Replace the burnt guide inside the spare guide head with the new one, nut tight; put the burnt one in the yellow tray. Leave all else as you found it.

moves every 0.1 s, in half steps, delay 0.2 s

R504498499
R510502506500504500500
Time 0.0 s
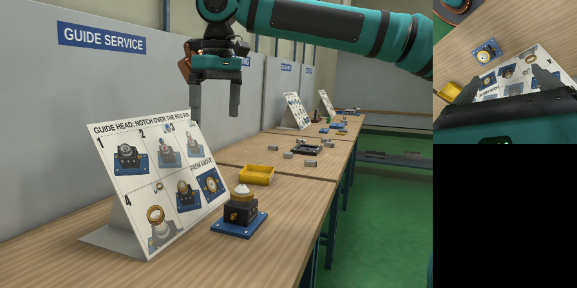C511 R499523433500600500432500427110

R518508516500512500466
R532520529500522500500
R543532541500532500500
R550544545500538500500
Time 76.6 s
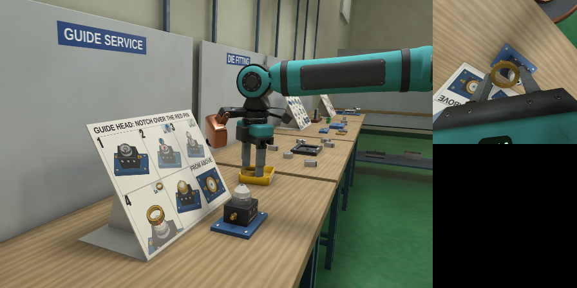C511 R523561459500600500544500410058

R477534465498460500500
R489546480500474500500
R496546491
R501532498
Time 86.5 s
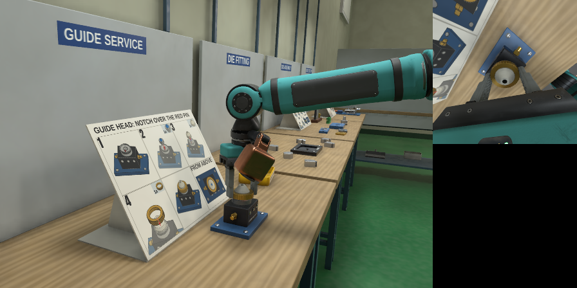C511 R517573451500600500591500542057

R502498500500634500500
R502498500500634500500
R502498500500632500500
R502498500500634500500
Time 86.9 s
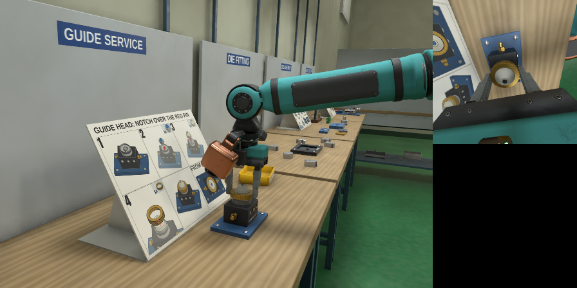C511 R517574451500600500592500462057

R500498500500634500500
R500498500500634500500
R500498500500632500500
R500498500500632500500
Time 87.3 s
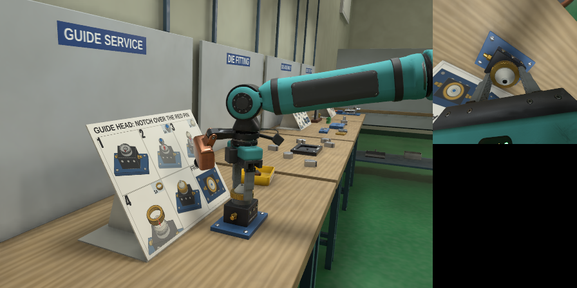C511 R517574451500600500525500403057

R500498500500634500500
R500498500500634500500
R500498500500634502500
R500498500500632502500
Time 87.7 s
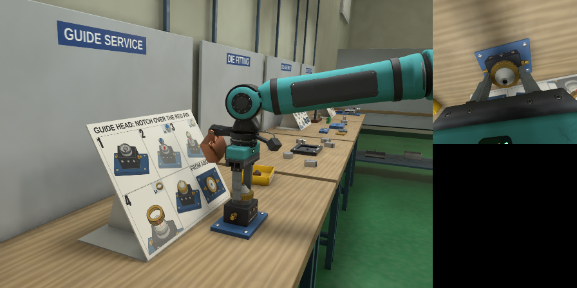C511 R517574451500600500456500410057

R500498500500634502500
R500498500500634500500
R500498500500634500500
R500498500500632500500
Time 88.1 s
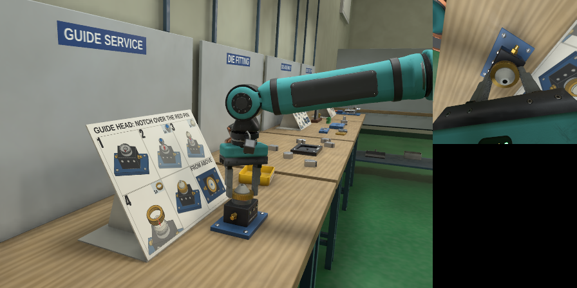C511 R517574451500600500402500482057

R502498500500632500500
R502498500500634500500
R502498500500634500500
R502498500500634500500
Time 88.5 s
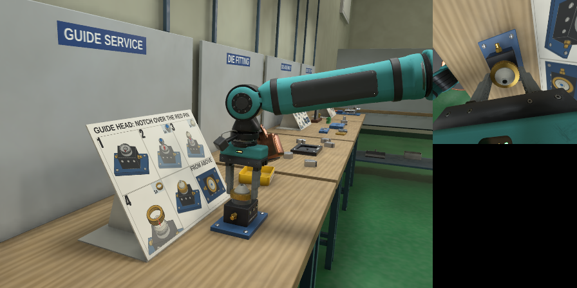C511 R517574451500600500419500559057

R502498500500628500500
R502498500500600500500
R502498500500568500500
R502498500500534500500
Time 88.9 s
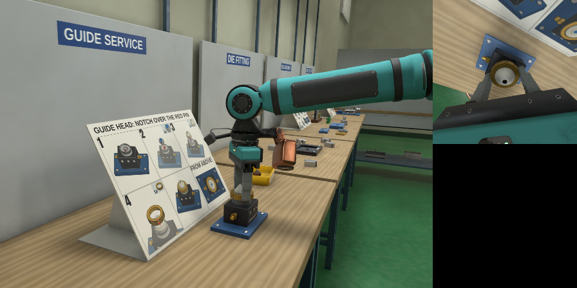C511 R517574451500600500487500599057

R502498500500510500510
R502498500500476500500
R502498500500442500500
R502498500500410500500
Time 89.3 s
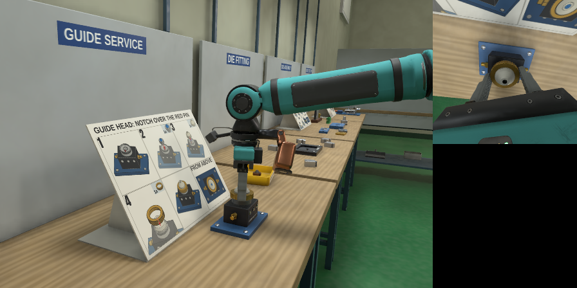C511 R517574451500600500507500600067

R502498500502388500500
R502498500502376500500
R502498500500372500500
R502498500500372500500
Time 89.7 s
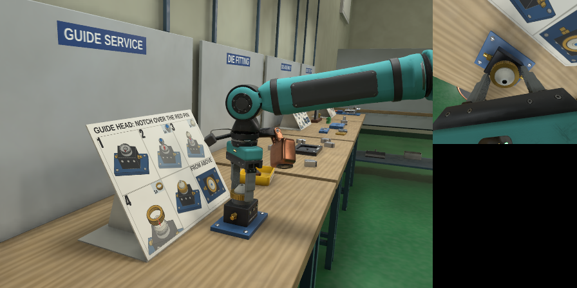C511 R517574451500600500454500589067

R502498500500372500500
R502496500500372502500
R502496500500372502500
R502498500500372502500
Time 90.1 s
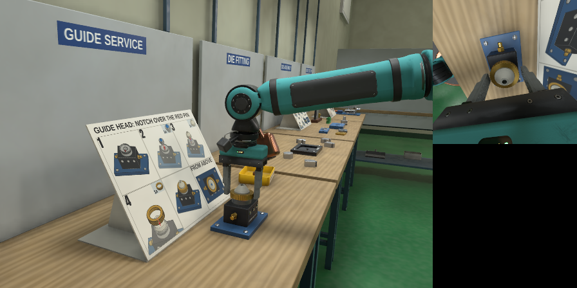C511 R517574451500600500405500530067

R502498500500372500500
R502498500500372500500
R502498500500372500500
R502498500500370502500
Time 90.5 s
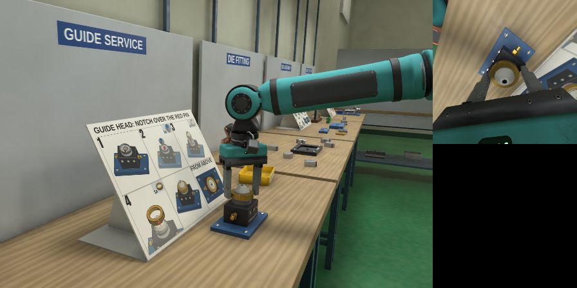C511 R517574451500600500407500462067

R504498499500370502500
R502498500500372500500
R502498500500372500500
R502498500500372500500
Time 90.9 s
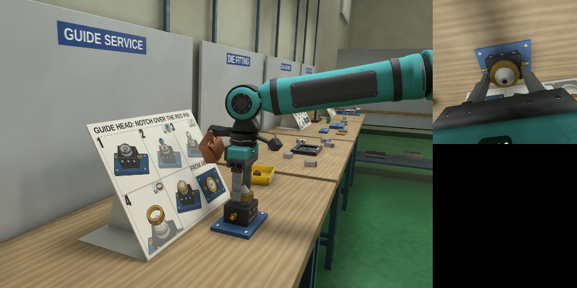C511 R517574451500600500472500404067

R502498500498372500500
R504496499498372500500
R502498500498372500500
R502498500500372500500
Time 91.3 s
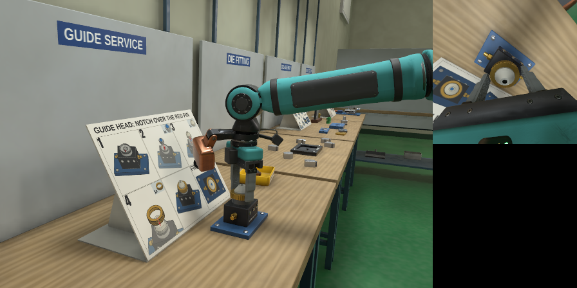C511 R517574451500600500548500412067

R502498500500372500500
R502498500500372500500
R502498500500372500500
R502498500500372500500
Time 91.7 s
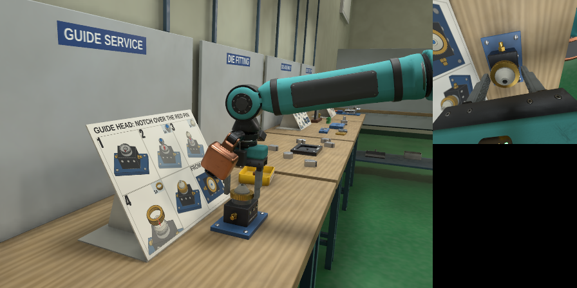C511 R517574451500600500596500472067

R502498500500372500500
R502498500500372500500
R502498500500380500500
R502498500500416500500
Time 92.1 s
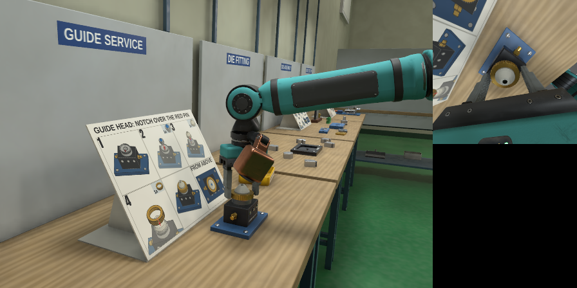C511 R517574451500600500592500540067

R502496500500458500500
hold
R502498500500498500479
R502498500
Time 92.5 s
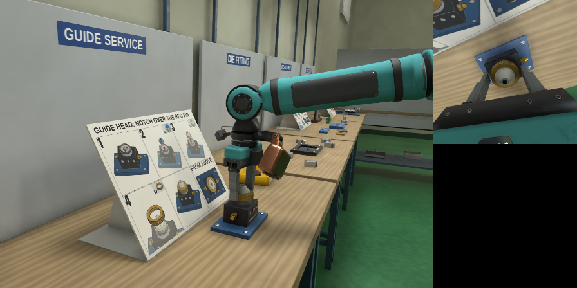C511 R517574451499600500556501583067

hold
hold
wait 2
R502498500500538500500
R502498500500576500500
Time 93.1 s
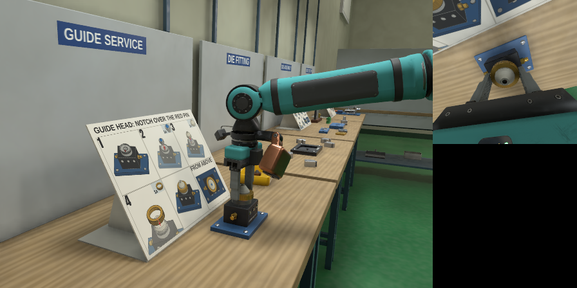C511 R517574451500600500555500584057

R502498500500612500500
R502498500500624500500
R502498500500630500500
R502498500500632500500
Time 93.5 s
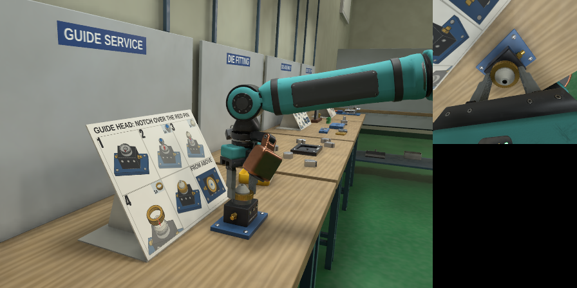C511 R517574451500600500587500550057

R502498500500634500500
R502498500500634500500
R502498500500634500500
R502498500500634500500
